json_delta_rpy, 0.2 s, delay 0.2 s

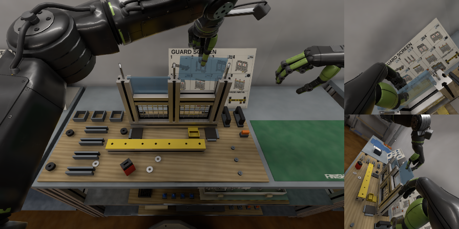R 464 -341 343, 12 32 -94, 33 88 34, 53, tips 15 13 124, 23 81 125, 6 80 125, -10 40 66, -21 39 60. L 572 -104 357, 1 2 -100, -100 7 -1, 3, tips 15 -36 125, 23 -55 126, 7 -54 126, -10 -43 56, -22 -42 51. Base. Head 0 49. Camera 102 -4 626, 66 0 -75, 0 -100 0

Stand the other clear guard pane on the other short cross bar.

{"right": {"grip": 0.56}, "left": {"position": {"x": 0.2, "y": 0.5, "z": -0.5}, "grip": 0.00}}
